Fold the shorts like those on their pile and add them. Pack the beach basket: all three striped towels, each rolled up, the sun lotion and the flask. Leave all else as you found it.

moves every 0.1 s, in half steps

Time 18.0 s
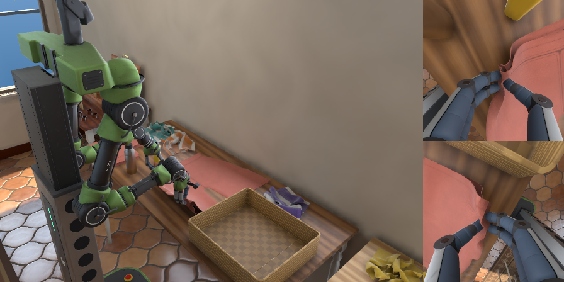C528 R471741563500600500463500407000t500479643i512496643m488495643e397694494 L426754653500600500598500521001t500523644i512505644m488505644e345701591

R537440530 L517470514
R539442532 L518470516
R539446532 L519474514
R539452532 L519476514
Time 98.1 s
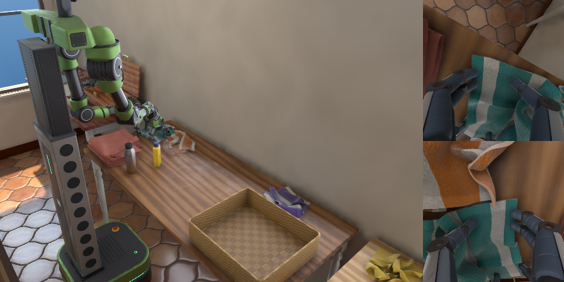C528 R419767762500600500424500435055t500463646i512536647m488535646e395684669 L388767787500600500547500588055t500537645i512465646m488465647e322698708

Rt500505500i500495500 L500504498t500495500i500504501m500505500
R500504496t500505500i500495500m500495500 Lt500495500i500504501m500505500
Rt500505500i500495500m500495500 Lt500495500i500504500m500505500
Rt500505500i500495500m500495500 Lt500495500i500505500m500505500
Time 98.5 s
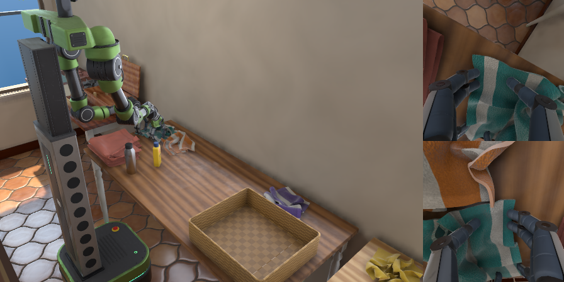C528 R419767762500600500424501435044t500469646i512530647m488530647e395684669 L388767787500600500547500588045t500531646i512469647m488470646e322698708

Rt500506500i500495500m500495500 Lt500495500i500505500m500505500
Rt500506500i500495500m500495500 Lt500495500i500505500m500505500
Rt500506500i500495500m500495500 Lt500495500i500505500m500505500
Rt500506500i500495500m500495500 Lt500495500i500505500m500505500
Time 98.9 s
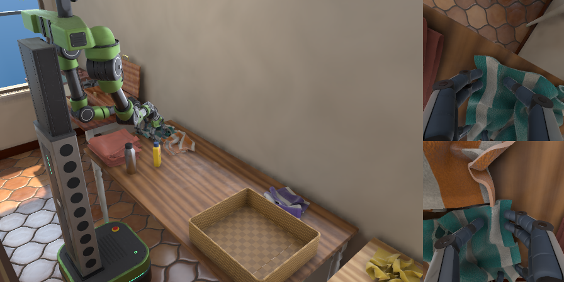C528 R419767762500600501424501435032t500475646i512525646m488525647e395684669 L389767787500600500547500588034t500526646i512474646m488475646e322698708

Rt500506500i500495500m500495500 Lt500495500i500505500m500504500
Rt500506500i500495500m500495500 Lt500495500i500505500m500504500
Rt500506500i500495500m500495500 Lt500495500i500505500m500504500
Rt500506500i500495500m500495500 Lt500495500i500504500m500504500
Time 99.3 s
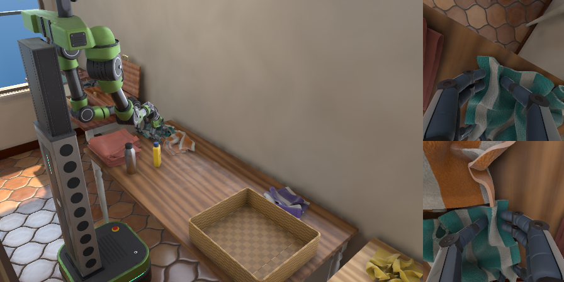C528 R419767762501600501424501435022t500481646i512520646m488520647e395684669 L389767787500600501547499588025t500521646i512478646m488479646e322698708

Rt500506500i500495500m500495500 Lt500495500i500504500m500504500
Rt500506500i500495500m500495500 Lt500495500i500504500m500504500
Rt500506500i500496500m500495500 Lt500495500i500504500m500504500
Rt500506500i500495500m500495500 Lt500495500i500504500m500504500
